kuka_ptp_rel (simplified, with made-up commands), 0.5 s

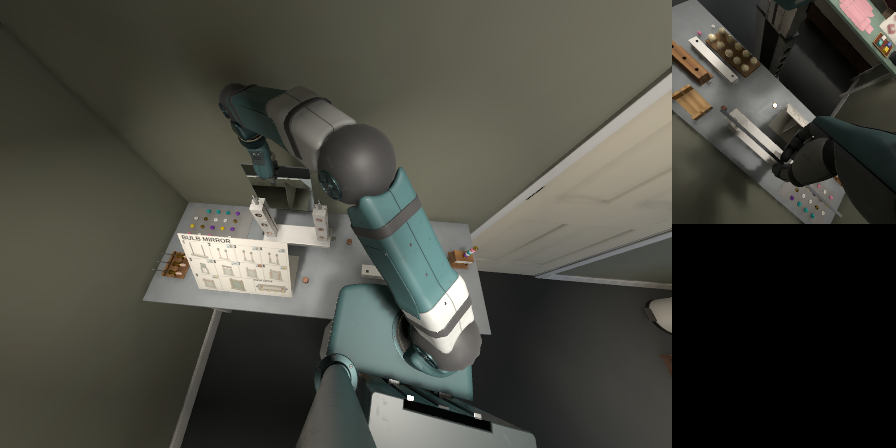R joints -55 41 69 70 -132, 435 477 490, 59 7 -80, -79 -10 -60, 0, tips 17 47 123, 19 59 110, 6 43 68. Torso joints 875. Base. Head 12 62. Camera 3 188 1027, 46 10 -88, 22 -98 0

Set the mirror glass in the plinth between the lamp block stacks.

PTP_REL {A1 -0.11, A2 0.65, A3 1.43, A4 -1.86, A5 -0.17}
